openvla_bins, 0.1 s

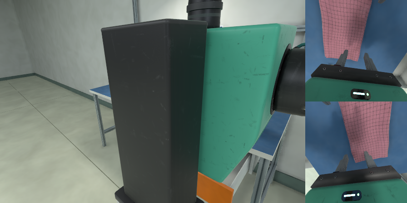R 564 101 993, 7 93 37, 69 -31 65, 52. L 458 71 1085, 7 93 37, -69 31 -66, 52. Base. Camera 1332, -5 -93 -36

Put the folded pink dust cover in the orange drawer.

128 131 130 128 128 128 120 129 131 130 128 128 128 120 128 128 128
